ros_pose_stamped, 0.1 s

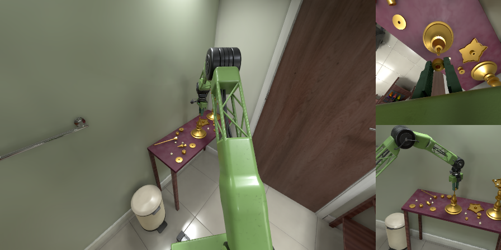R 982 -78 910, 1 -1 -100, 99 14 0, 25. Base. Head -9 35. Camera 27 182 1504, 81 -12 -58, -15 -99 0
pose: {position: {x: 0.9824, y: -0.0782, z: 0.9103}, orientation: {x: 0.654, y: 0.756, z: -0.001, w: 0.004}}
gripper: {position: 0.0247}
base: {forward: 0.0000, left: 0.0000, turn_left: 0.000}
head: {pan: -0.150, tilt: 0.619}

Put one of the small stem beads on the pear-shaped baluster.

pose: {position: {x: 0.9837, y: -0.0687, z: 0.9060}, orientation: {x: 0.654, y: 0.757, z: 0.000, w: 0.003}}
gripper: {position: 0.0005}
base: {forward: -0.0001, left: 0.0000, turn_left: 0.000}
head: {pan: -0.148, tilt: 0.620}
